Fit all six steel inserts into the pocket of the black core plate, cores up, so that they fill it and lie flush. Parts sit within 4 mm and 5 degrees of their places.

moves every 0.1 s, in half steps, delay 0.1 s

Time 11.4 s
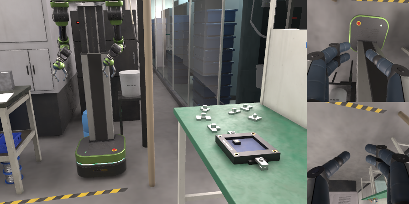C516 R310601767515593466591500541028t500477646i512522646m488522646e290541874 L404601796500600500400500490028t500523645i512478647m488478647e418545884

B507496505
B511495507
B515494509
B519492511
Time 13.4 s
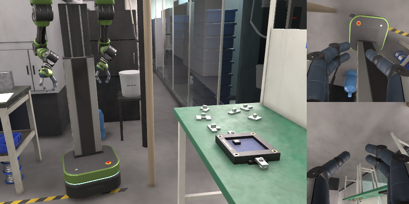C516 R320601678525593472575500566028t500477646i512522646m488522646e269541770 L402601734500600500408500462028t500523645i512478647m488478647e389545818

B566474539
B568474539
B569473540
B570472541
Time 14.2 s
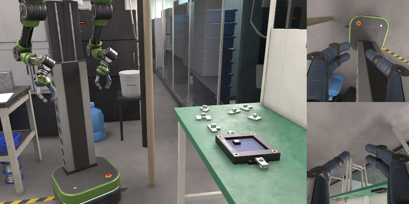C516 R346601612530593478558500582028t500477646i512522646m488522646e275541688 L413601685500600500419500441028t500523645i512478647m488478647e380545763

B574471543
B574471544
B575470544
B575471544
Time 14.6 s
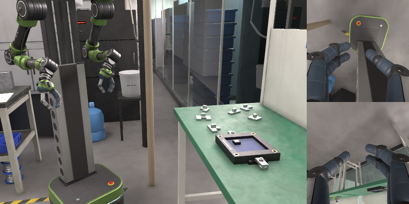C516 R366601579533593482547500588028t500477646i512522646m488522646e286541646 L423601660500600500427500432028t500523645i512478647m488478647e381545734

B575471543
B574471543
B574471543
B573472543
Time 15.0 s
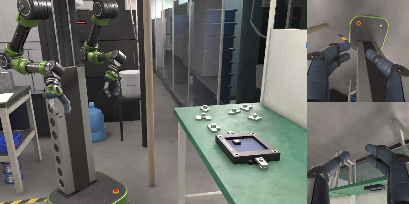C516 R390601549535593487536500593028t500477646i512522646m488522646e303541606 L437601636500600500436500423028t500523645i512478647m488478647e386545705

B572472542
B570472541
B569473540
B568473540
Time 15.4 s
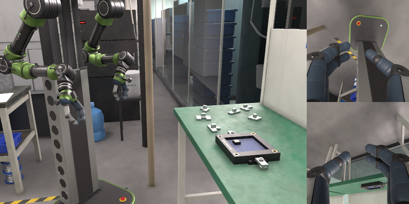C516 R417601524536593491524500597028t500477646i512522646m488522646e323541570 L452601616500600500446500416028t500523645i512478647m488478647e394545678

B566474539
B564474538
B562475536
B561476535
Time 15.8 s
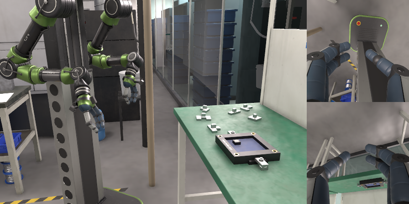C516 R444601503537593495513500599028t500477646i512522646m488522646e345541539 L469601598500600500456500410028t500523645i512478647m488478647e403545654

B558477534
B556478533
B553478531
B551479529
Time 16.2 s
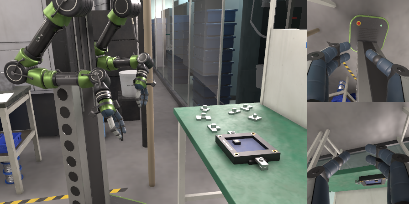C516 R469601487537593499504500600028t500477646i512522646m488522646e367541514 L485601585500600500465500406028t500523645i512478647m488478647e414545634

B547480528
B545482527
B542483525
B539484523
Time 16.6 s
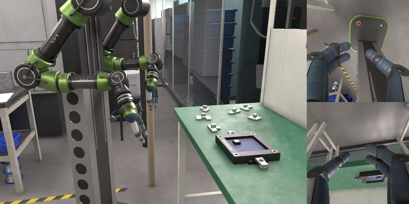C516 R491601477537593502496500600028t500477646i512522646m488522646e386541495 L499601575500600500472500404028t500523645i512478647m488478647e424545619

B535485521
B532487519
L499500502 B529488517
B526489515
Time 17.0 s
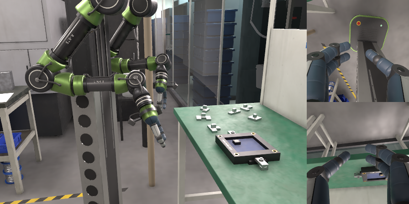C516 R508601470537593504490500599028t500477646i512522646m488522646e401541483 L510601569500600500478500402028t500523645i512478647m488478647e432545608

B522490513
B519492511
B515494509
B512495507
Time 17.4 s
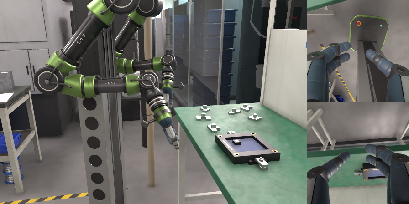C516 R518601466537593505486500599028t500477646i512522646m488522646e411541476 L517601565500600500481500402028t500523645i512478647m488478647e437545602

B508497505
B505498503
hold
hold
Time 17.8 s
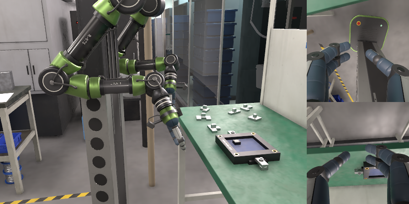C516 R522601465537593506485500599028t500477646i512522646m488522646e413541474 L519601564500600500483500402028t500523645i512478647m488478647e439545600

hold
L515500487
L534500467
L563500440498500499500
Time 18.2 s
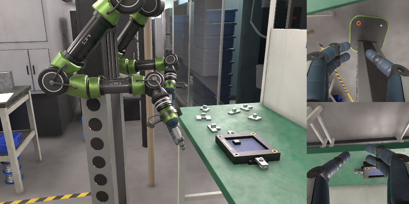C516 R522601465537593506485500599028t500477646i512522646m488522646e413541474 L520601563500600500483500402028t500523645i512478647m488478647e441547603

L584498417496500498500
L601498398495500496500
L609496386492500492500
L613496381491500492500
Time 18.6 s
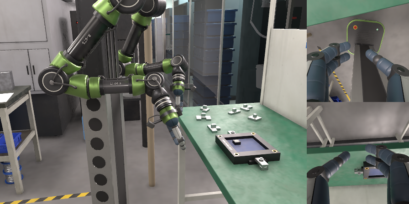C516 R522601465537593505485500599028t500477646i512522646m488522646e413541474 L533601550501600499483499402028t500523645i512478647m488478647e462558606

L614496379488500488500
L616496383486500487500
L619498388485500485500
L627498403486498483500
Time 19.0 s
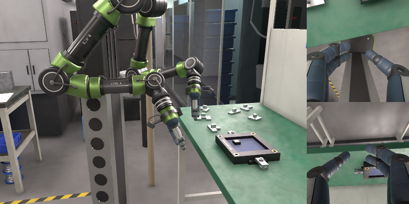C516 R522601465537593506485500599028t500477646i512522646m488522646e413541474 L551601530507599493482494402028t500523645i512478647m488478647e483566597

L637500420485494480500
L648502445485492480500
L656502463487490479500
L661504476490490478500
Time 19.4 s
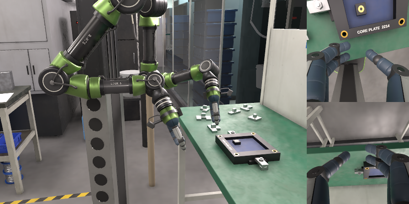C516 R522601465537593506485500599028t500477646i512522646m488522646e413541474 L574601517517597485484488402028t500523645i512478647m488478647e498567587

L663504481492488479500
L662504483494488480500
L661504485495488482500
L663504486496488485500
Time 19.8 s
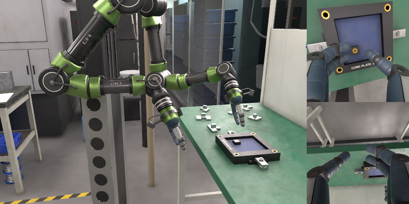C516 R522601465537593506485500599028t500477646i512522646m488522646e413541474 L600601513528594482489485402028t500523645i512478647m488478647e513566579

L662506490497488486500
L653506505498486488500
L638506529501486492500
L611508570504484495500
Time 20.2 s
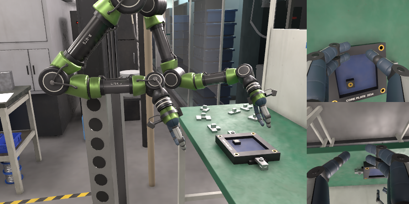C516 R522601465537593506485500599028t500477646i512522646m488522646e413540474 L626603511535592483495484401028t500523645i512478647m488478647e531561573

L588508608506482496500
L565510637509482500500
L552510651510482502500
L548510656512482507500
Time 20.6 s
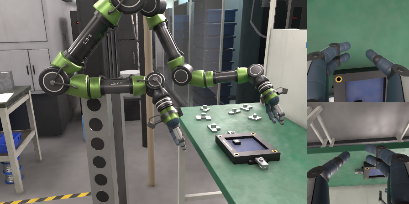C516 R522601465537593506485500599028t500477646i512522646m488522646e413540474 L641604528538592489504487401028t500523645i512478647m488478647e537558576

L547512658511480509500
L545512657512480512500
L544512659511482514500
L539510661511482516500
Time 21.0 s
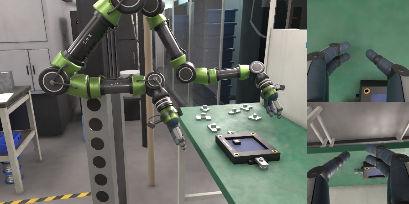C516 R522601465537593506485500599028t500477646i512522646m488522646e413541474 L649606553533594499515494401028t500523645i512478647m488478647e543556582

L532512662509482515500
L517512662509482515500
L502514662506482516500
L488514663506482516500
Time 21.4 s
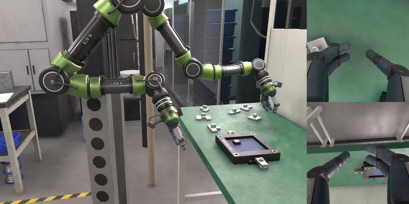C516 R522601465537593506485500599028t500477646i512522646m488522646e413540474 L654609579525597506524500403028t500523645i512478647m488478647e550552590

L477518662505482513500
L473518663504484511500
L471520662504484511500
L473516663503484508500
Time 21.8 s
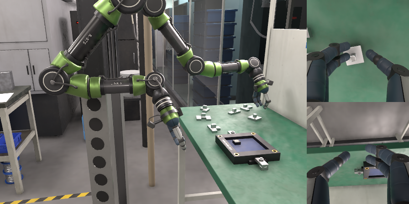C516 R522601465537593506485500599028t500477646i512522646m488522646e413540474 L651612606517598510533504406028t500523645i512478647m488478647e552550600

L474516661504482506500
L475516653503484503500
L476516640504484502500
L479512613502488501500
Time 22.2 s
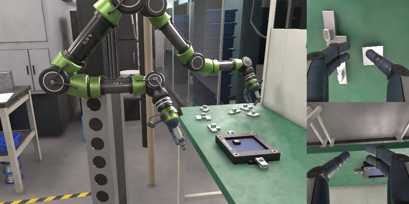C516 R522601465537593506485500599028t500477646i512522646m488522646e413540474 L648615631512598513542507409028t500523645i512478647m488478647e554545610

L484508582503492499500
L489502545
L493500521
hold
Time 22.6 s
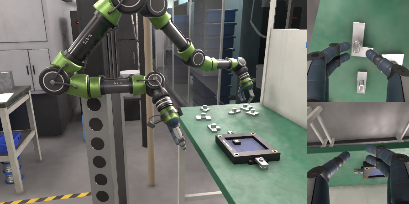C516 R522601465537593505485500599028t500477646i512522646m488522646e413540474 L646617645512598514546507411028t500523645i512478647m488478647e555543615

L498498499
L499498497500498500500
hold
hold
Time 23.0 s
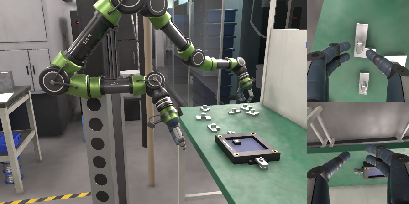C516 R522601465537593506485500599028t500477646i512522646m488522646e413540474 L646617645512598515546508412028t500523645i512478647m488478647e555543615

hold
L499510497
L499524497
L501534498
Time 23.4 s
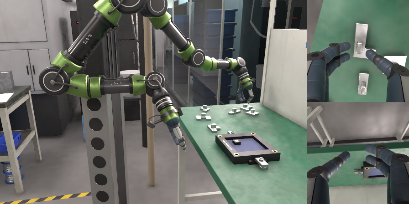C516 R522601465537593506485500599028t500477646i512522646m488522646e413540474 L646618645512598515547508412028t500523645i512478647m488478647e555543615

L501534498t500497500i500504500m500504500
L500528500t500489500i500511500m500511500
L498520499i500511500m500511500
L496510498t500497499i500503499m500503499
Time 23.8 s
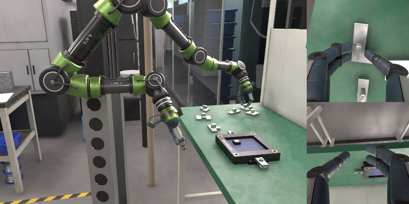C516 R522601465537593505485500599028t500477646i512522646m488522646e413540474 L646624645512598515547508412014t500516645i512485647m488485647e558540616

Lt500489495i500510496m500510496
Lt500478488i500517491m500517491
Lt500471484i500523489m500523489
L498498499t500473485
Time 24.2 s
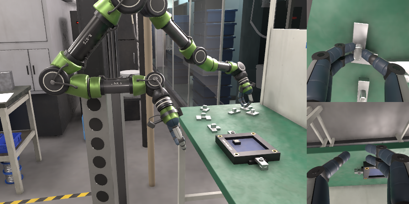C516 R522601465537593505485500599028t500477646i512522646m488522646e413540474 L646624645512598515547508412008t500513643i512488645m488488645e558540616

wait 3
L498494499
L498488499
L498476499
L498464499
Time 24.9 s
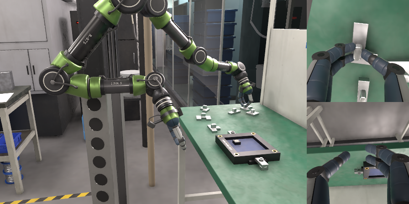C516 R522601465537593505485500599028t500477646i512522646m488522646e413540474 L646624645511598515547508412008t500513643i512488645m488488645e557541616

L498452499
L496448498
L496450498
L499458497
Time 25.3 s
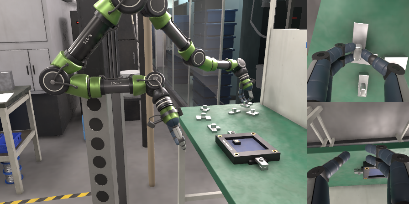C516 R522601465537593505485500599028t500477646i512522646m488522646e413540474 L646616645512598515547508412008t500513643i512488645m488488645e555543615

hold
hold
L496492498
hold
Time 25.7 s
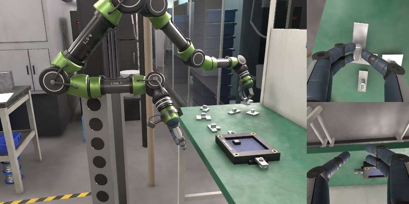C516 R522601465537593505485500599028t500477646i512522646m488522646e413540474 L646614645512598515547508412008t500513643i512488645m488488645e555543615

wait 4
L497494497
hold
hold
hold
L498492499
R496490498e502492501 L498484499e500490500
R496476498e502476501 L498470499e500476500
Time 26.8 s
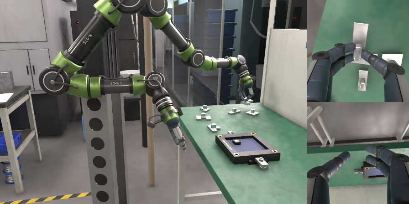C516 R522601465537593505485500599028t500477646i512522646m488522646e413540474 L646614645512598515547508412008t500513643i512488645m488488645e554544615

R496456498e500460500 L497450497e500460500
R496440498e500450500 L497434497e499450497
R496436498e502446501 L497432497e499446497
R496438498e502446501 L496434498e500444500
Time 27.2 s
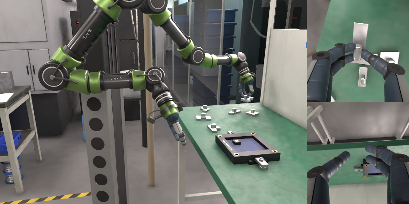C516 R522594465537593505485500599028t500477646i512522646m488522646e413533474 L646606645512598515547508412008t500513643i512488645m488488645e554537614

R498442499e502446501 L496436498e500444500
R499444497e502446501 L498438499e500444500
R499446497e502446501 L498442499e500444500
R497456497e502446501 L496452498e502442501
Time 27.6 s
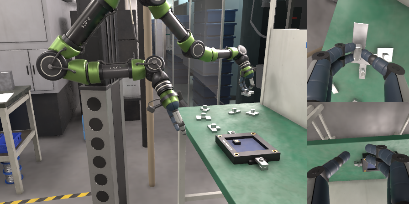C516 R522584465537593506485500599028t500477646i512522646m488522646e413524474 L646597645512598515547508412008t500513643i512488645m488488645e554528614

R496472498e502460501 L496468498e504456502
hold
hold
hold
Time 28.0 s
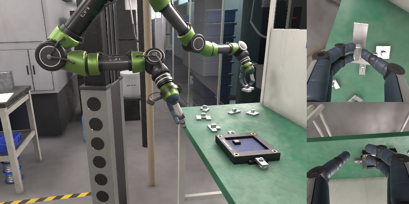C516 R522580465537593505485500599028t500477646i512522646m488522646e413519474 L646592645512598515547508412008t500513643i512488645m488488645e554522615

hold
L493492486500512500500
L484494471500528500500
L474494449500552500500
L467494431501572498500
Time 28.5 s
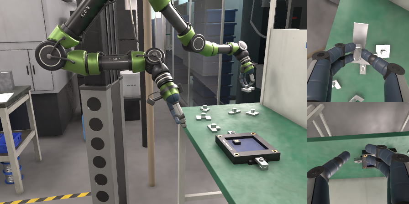C516 R522580465537593505485500599028t500477646i512522646m488522646e413519474 L645592643513598514539508408008t500513643i512488645m488488645e553524613

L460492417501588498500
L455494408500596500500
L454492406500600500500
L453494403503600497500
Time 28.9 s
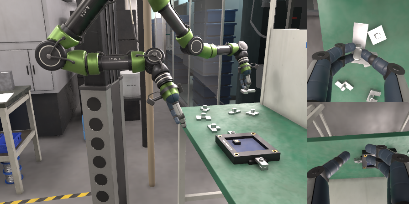C516 R522580465537593505485500599028t500477646i512522646m488522646e413519474 L639592630519598507493508401008t500513643i512488645m488488645e551527609

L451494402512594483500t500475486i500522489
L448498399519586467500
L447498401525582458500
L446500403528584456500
